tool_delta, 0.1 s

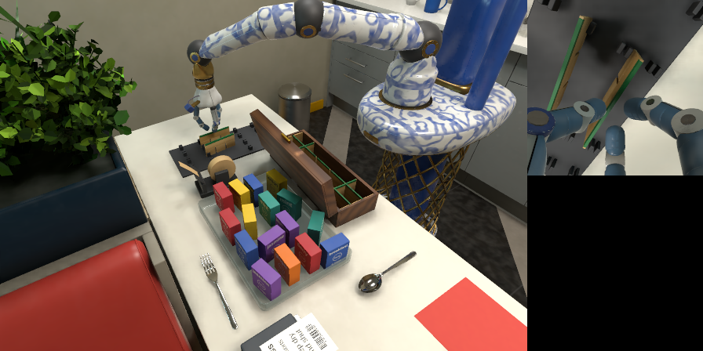R -201 597 953, 0 100 0, -51 0 86, 19, tips 0 -18 146, 15 9 146, -15 9 146. Base. Camera 674, -3 66 75, 100 4 0

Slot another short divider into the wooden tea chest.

R500500514500500500501t500500500i500500500m500500500 B500500500
